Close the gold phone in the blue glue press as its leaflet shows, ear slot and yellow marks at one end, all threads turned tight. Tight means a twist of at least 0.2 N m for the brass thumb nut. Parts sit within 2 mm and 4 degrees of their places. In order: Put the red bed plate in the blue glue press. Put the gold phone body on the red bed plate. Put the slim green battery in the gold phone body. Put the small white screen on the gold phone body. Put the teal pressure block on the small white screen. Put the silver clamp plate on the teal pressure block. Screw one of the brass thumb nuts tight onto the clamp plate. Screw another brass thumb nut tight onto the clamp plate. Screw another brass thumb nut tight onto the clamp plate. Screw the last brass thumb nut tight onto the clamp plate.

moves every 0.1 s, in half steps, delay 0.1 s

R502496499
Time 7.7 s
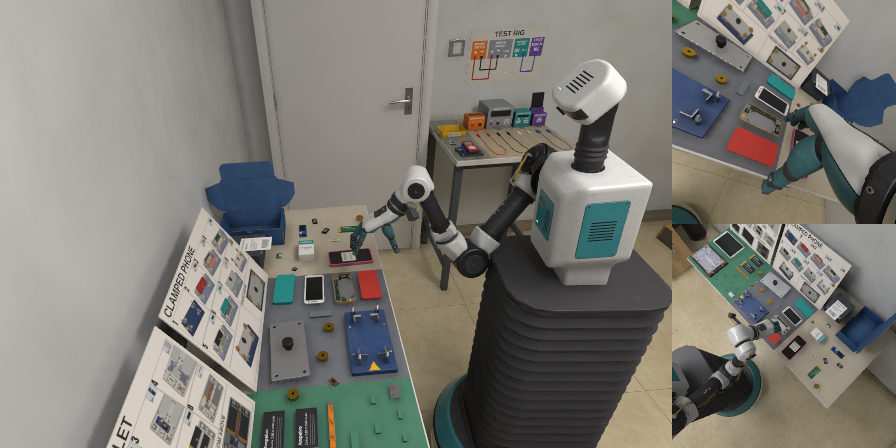C533 R517677490500600500400500503096t515488623i521606624m504606625r487607622l472604602e587693498

R503492497
R503482497e501484502
R502466496501500502500e504468499
R502450496e506452500
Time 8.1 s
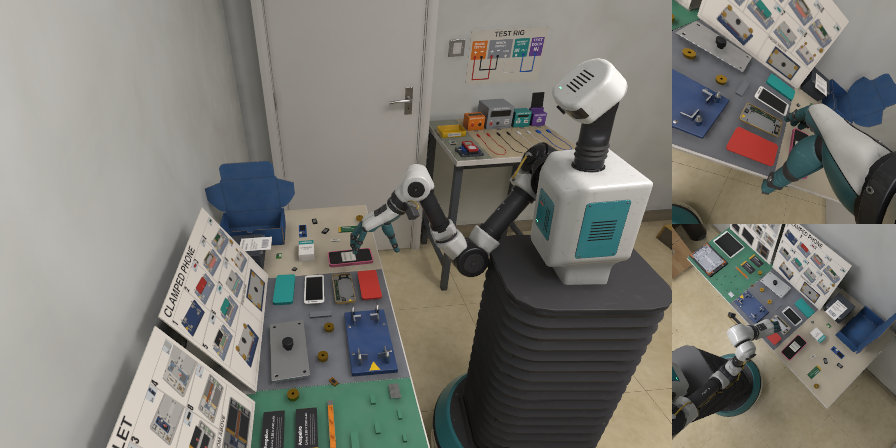C533 R517674490500600500400500503096t515488623i521606624m504606625r487607622l472604602e587690498

R505444496e504446502
R503438497500502500500e500442503
R500446497e501446504
R500450497e504450502
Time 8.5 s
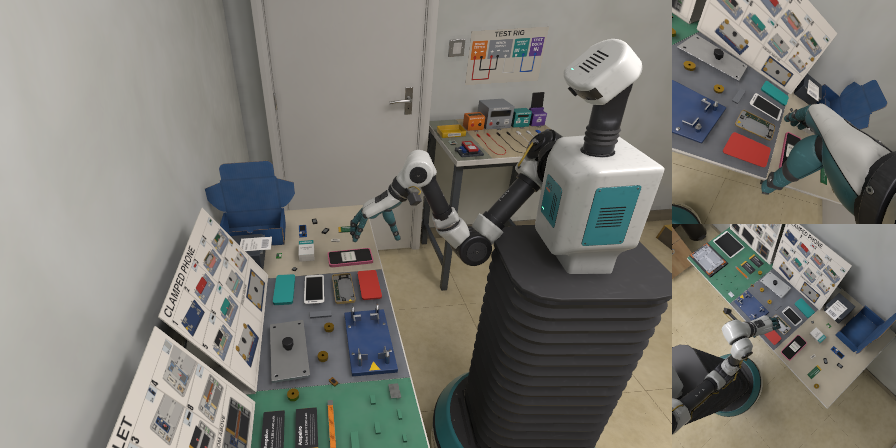C533 R517664490499600500400499504096t515488623i521606624m504606625r487607622l472604602e587682498

R503452497e507452502
R505446496501500502500e504450502
R505444496e501450502
R503442497500500503500e501450502
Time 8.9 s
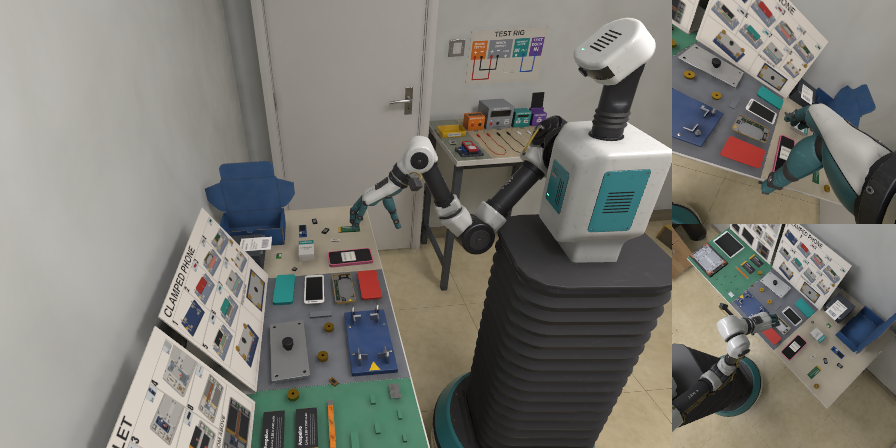C533 R518653490499600501400499504096t515488623i521606624m504606625r487607622l472604602e588669498

R503442497500500503500e503450503
R504444499e503450503
R504444499501500502500e501450502
R503446497e501452502
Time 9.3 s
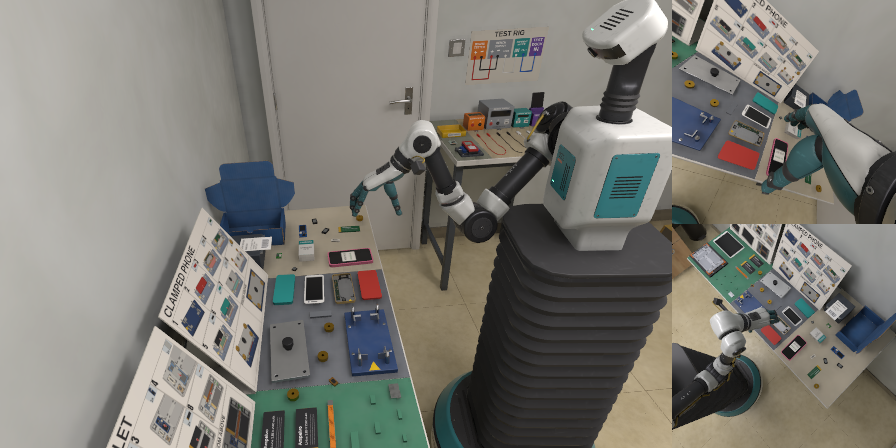C533 R518642490498600501400498504096t515488623i521606624m504606625r487607622l472604602e588659499

R503448497e503454500
R503458497e508460501
R503472497e510472502
hold
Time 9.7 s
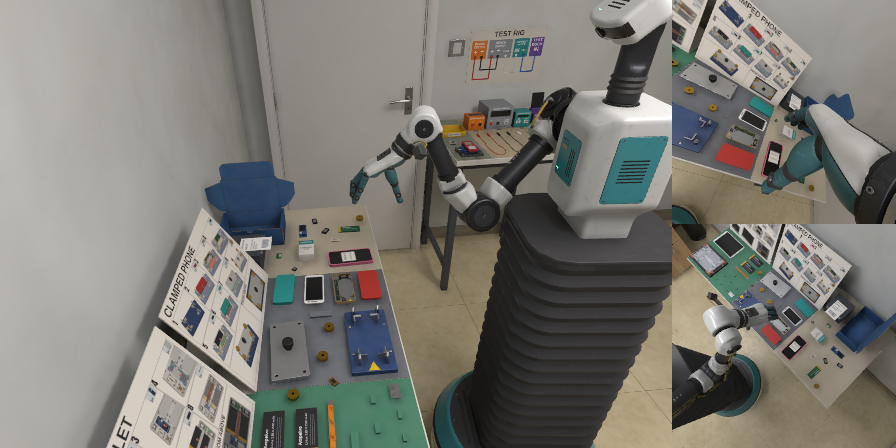C533 R518634490497600501400497504096t515488623i521606624m504606625r487607622l472604602e589651498

hold
hold
hold
R500494497500500503500
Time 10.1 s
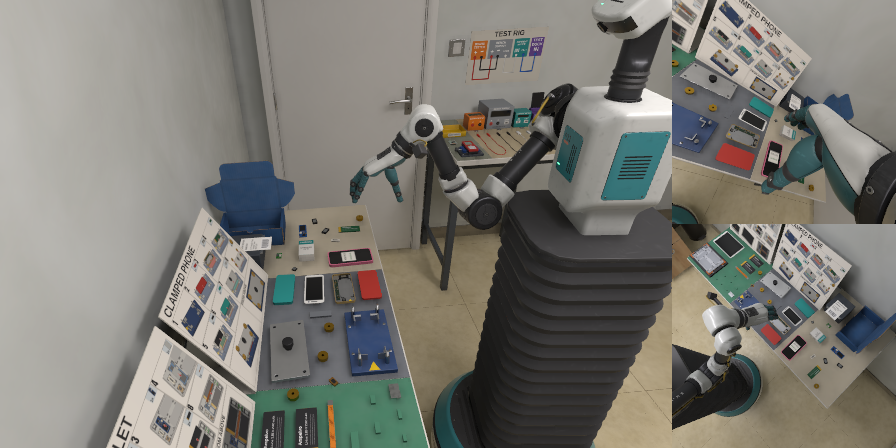C533 R518635490498600501400497504096t515488623i521606624m504606625r487607622l472604602e589651498

hold
R498498507504500502500
R492502522511500504500
R484508540521502506500
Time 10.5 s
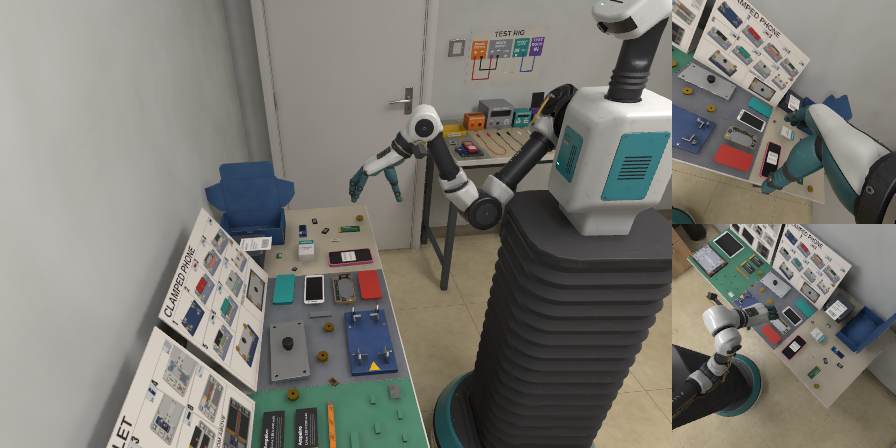C533 R517635492496600504400496504096t515488623i521606624m504606625r487607622l472604602e589651500

R478512555528504508500
R476512568531504508500
R477510572533504508500
R478508576539502509500
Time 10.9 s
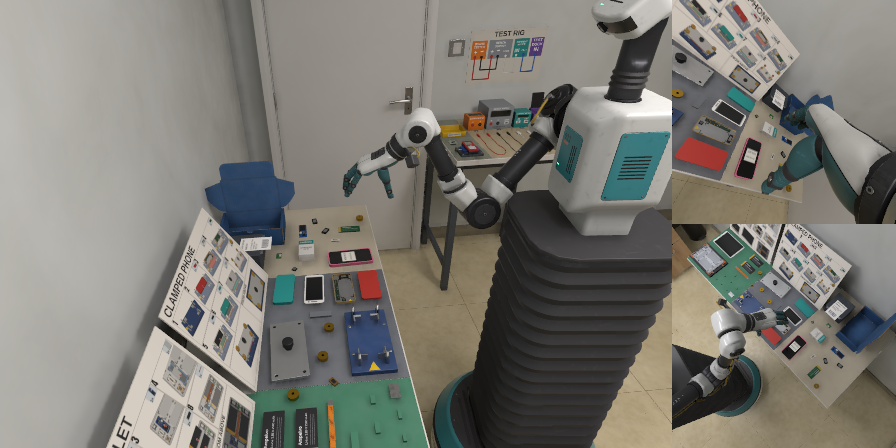C533 R512637503492598520401490505096t515488623i521606624m504606625r487607622l472604602e590653503

R481506576541502508500
R484502577539502506500
R487500574539502506500
R488496573541502505500
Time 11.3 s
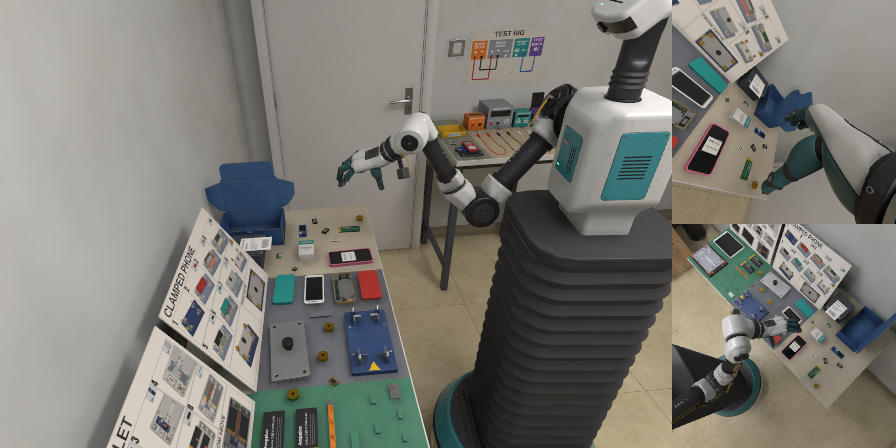C533 R508639522488587548401484503096t515488623i521606624m504606625r487607622l472604602e592656510

R493496572541502502500
R494492568540502500500
R496490564537502500500
R498486559537502500500
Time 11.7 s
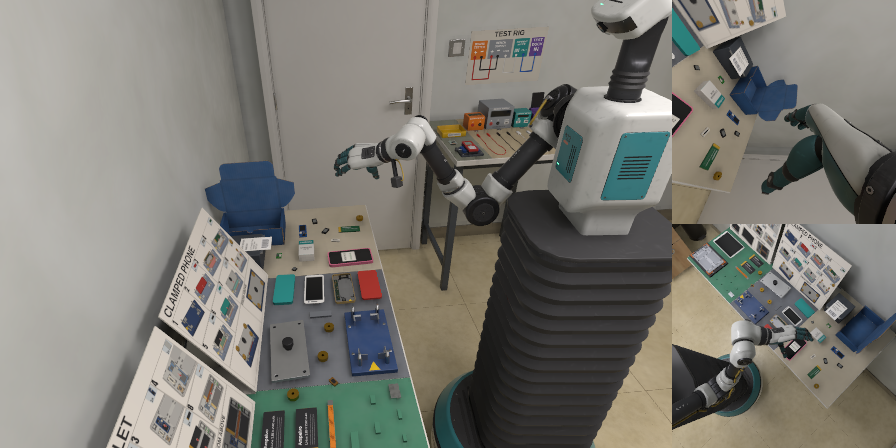C533 R506637537488571569401484500096t515488623i521606624m504606625r487607622l472604602e595658515

R499484561541502499500
R501482560543500498500
R502480556540500498500
R504478551537502497500
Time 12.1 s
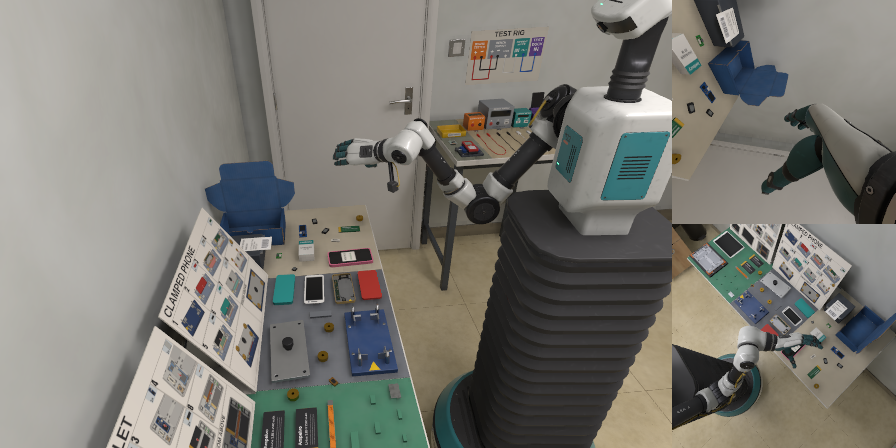C533 R506634548489553584401485496096t515488623i521606624m504606625r487607622l472604602e597659519

R504478549537502495500
R505476546539502493500
R505474546539502493500
R506472542539502493500
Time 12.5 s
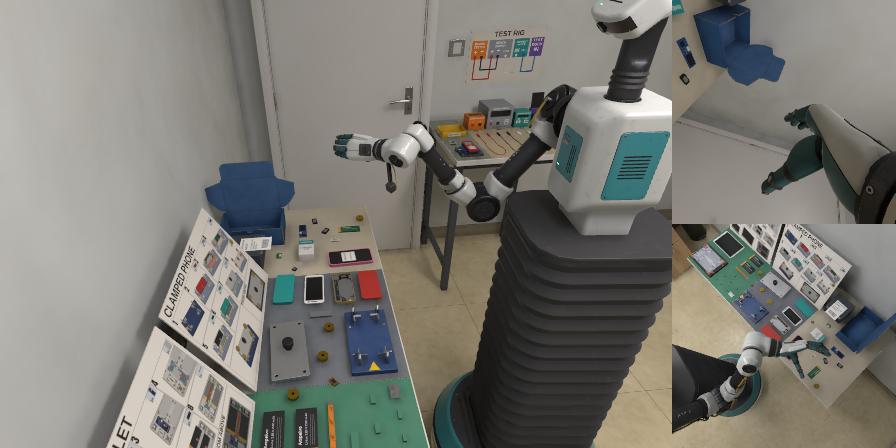C533 R506629560492527596401491495096t515488623i521606624m504606625r487607622l472604602e599661525

R508470540539502493500
R507470536539502493500
R507472533538502492500
R506470529538502492500
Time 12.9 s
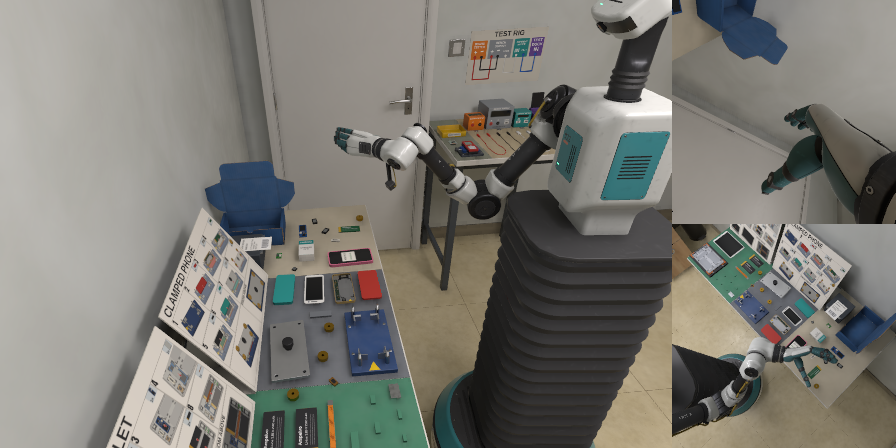C533 R507623568494502600400498494096t515488623i521606624m504606625r487607622l472604602e602661530

R508468528539502490500
R508468525539502490500
R507470523539504490500
R507470520538504489500
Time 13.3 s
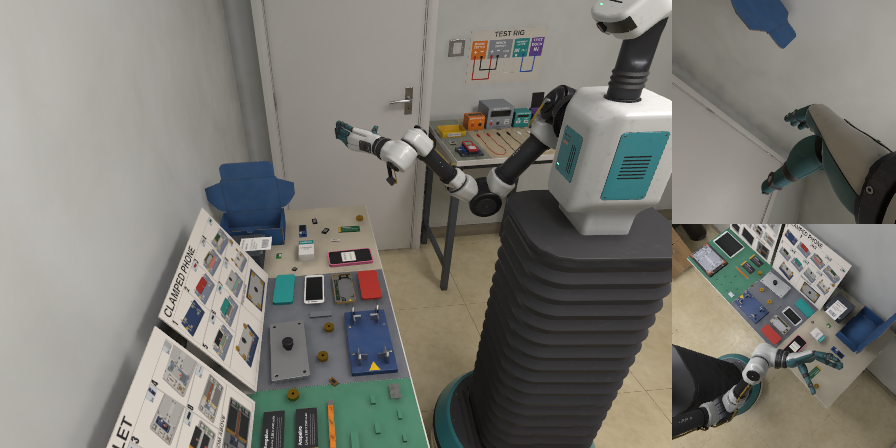C533 R509617573496477597400505497096t515488623i521606624m504606625r487607622l472604602e605662535

R506470516536504490500
R506470513536502490500
R506470510538502489500
R506470508538504489500
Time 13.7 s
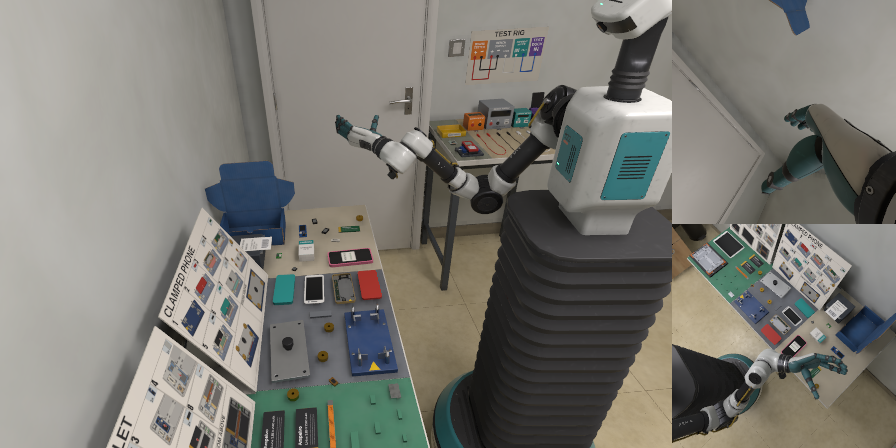C533 R509611577495454588401513501096t515488623i521606624m504606625r487607622l472604602e607662539

R505470506538504489500
R504472505536504490500
R504472502537504487500
R504474499537506487500
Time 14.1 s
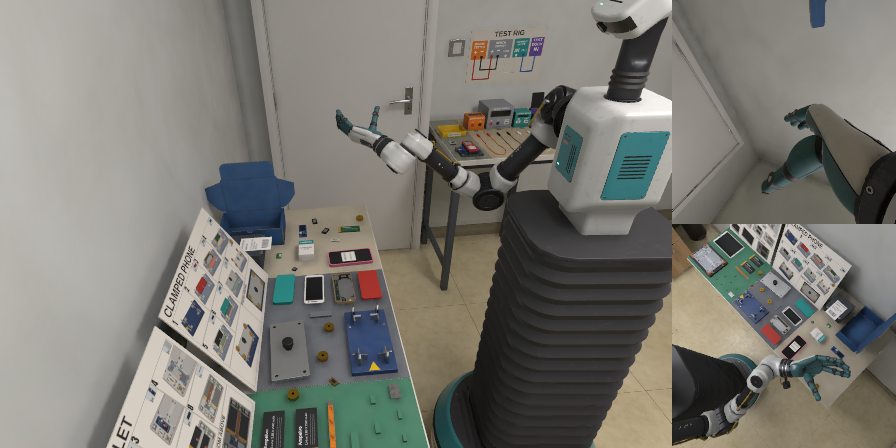C533 R510605577493436576402519507096t515488623i521606624m504606625r487607622l472604602e609662542

R504476499535504489500
R503480497529504491500
R503486497520502493500
R502492496510502497500
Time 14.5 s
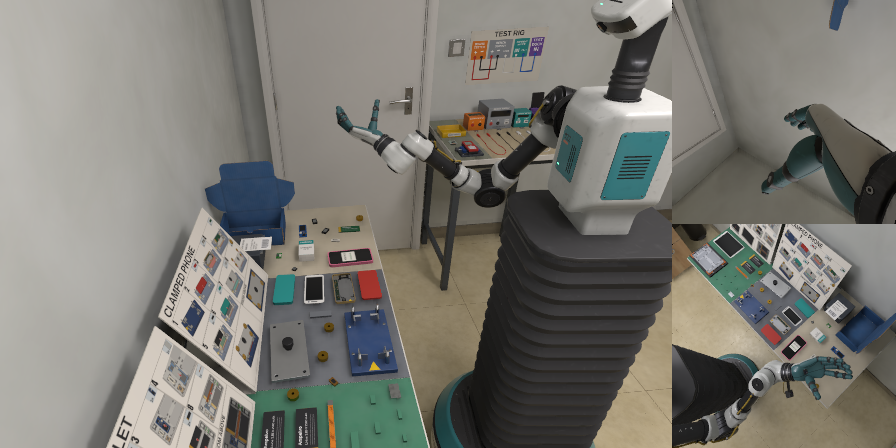C533 R510601577490421560404524515096t515488623i521606624m504606625r487607622l472604602e612661547

hold
hold
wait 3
R503494497
R503492495
